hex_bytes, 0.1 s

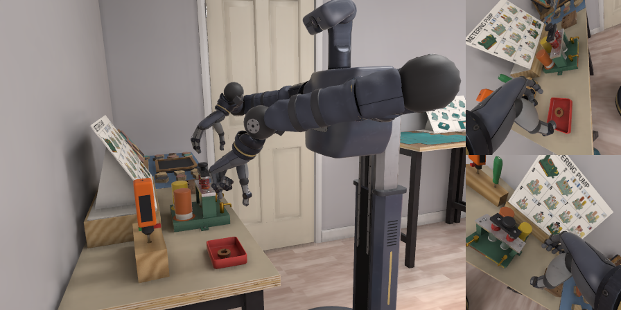R -93 213 1178, 0 100 2, -95 0 -31, 70, tips 15 4 124, 21 89 126, 4 90 125, -13 90 122, -28 91 109. L -15 272 787, -1 100 0, 76 0 -65, 46, tips 15 -6 123, 15 -90 124, 6 -44 74, -10 -40 64, -21 -39 57. Base. Camera 426, -1 20 98, 100 5 0

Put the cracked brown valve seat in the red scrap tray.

80080080080080080045480080080080080080080080080080080080080080080083E82E705800800800831800800800800800800800800800800800800800800800800800800
